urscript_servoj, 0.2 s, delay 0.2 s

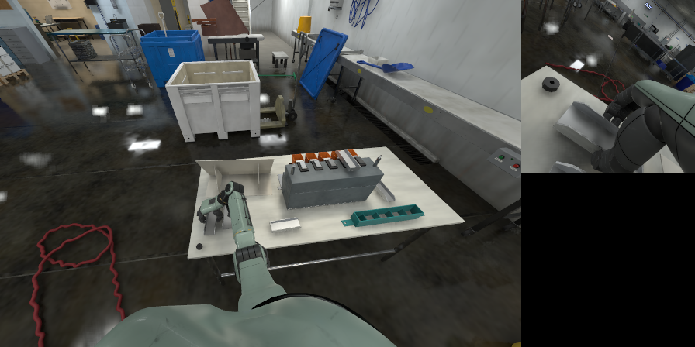R joints -52 31 60 42 -82 -81, 335 558 34, -7 8 -99, -63 77 11, 51, tips 20 21 149, 30 91 150, 8 91 150, -13 49 72. Torso joints 659. Base. Head 37 45. Camera 95 49 881, 57 42 -71, 60 -80 0
servoj([-0.8992, 0.5408, 1.0395, 0.7388, -1.4322, -1.4076])
rq_move(142)
set_thumb([0.020, 0.021, 0.149])
set_index([0.030, 0.091, 0.150])
set_middle([0.008, 0.091, 0.150])
set_ring([-0.013, 0.049, 0.072])
set_torso([0.659])
set_base([0.000, 0.000, 0.0000])
set_head([0.6389, 0.7865])

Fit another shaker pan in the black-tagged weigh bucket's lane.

servoj([-0.8928, 0.5105, 1.2694, 0.7167, -1.5401, -1.2295])
rq_move(175)
set_thumb([0.021, 0.039, 0.146])
set_index([0.030, 0.082, 0.149])
set_middle([0.008, 0.080, 0.148])
set_ring([-0.013, 0.050, 0.068])
set_base([0.000, 0.000, -0.0001])
